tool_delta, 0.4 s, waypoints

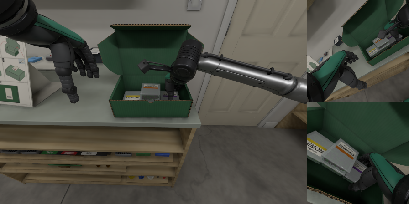R 64 289 366, 0 100 0, 2 0 100, 83, tips 15 -2 125, 21 96 125, 4 96 126, -12 96 121, -28 98 106. L -157 137 230, 0 100 0, 0 0 -100, 83, tips 15 2 125, 21 -96 126, 4 -96 125, -13 -97 121, -27 -93 108. Base. Head 0 24. Camera 1177, 0 65 76, 100 0 0

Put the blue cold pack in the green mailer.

R499500490500500500501t500499500i500500500m500500500r500500500l500501500 L500500500t500500500i500500500m500500500r500500500l499497499 B500500500
